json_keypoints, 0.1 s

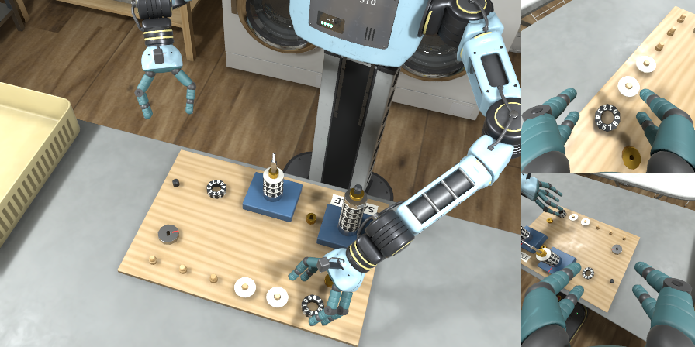R 483 -263 249, 54 38 -76, 57 -82 0, 71, tips 19 -44 131, 19 44 131, -19 44 131, -19 -44 131. L 666 158 74, 48 -45 -76, -68 -73 0, 84, tips 19 50 131, 19 -50 131, -19 -50 131, -19 50 131. Camera 1116 266 1111, -53 -26 -81, -44 90 0
{"right": {"points": [418.8, -307.6, 340.1, 457.0, -225.2, 249.4, 509.4, -299.9, 249.5], "thumb": [18.6, -43.8, 130.9], "index": [18.6, 43.6, 131.3], "middle": [-18.6, 43.8, 131.4], "ring": [-18.6, -44.0, 130.7]}, "left": {"points": [608.4, 211.8, 164.5, 630.1, 119.8, 74.0, 701.3, 196.1, 73.7], "thumb": [18.6, 50.3, 131.4], "index": [18.6, -50.2, 131.4], "middle": [-18.6, -50.4, 131.2], "ring": [-18.6, 50.1, 131.3]}}

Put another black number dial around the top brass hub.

{"right": {"points": [418.8, -307.7, 340.0, 457.0, -225.1, 249.3, 509.6, -300.2, 249.4], "thumb": [18.6, -44.0, 130.9], "index": [18.6, 43.9, 131.3], "middle": [-18.6, 43.7, 131.5], "ring": [-18.6, -44.0, 130.4]}, "left": {"points": [608.2, 211.8, 156.7, 630.0, 120.3, 65.9, 701.3, 195.9, 66.2], "thumb": [18.6, 50.2, 131.4], "index": [18.6, -49.9, 131.4], "middle": [-18.6, -50.6, 131.2], "ring": [-18.6, 50.4, 131.3]}}
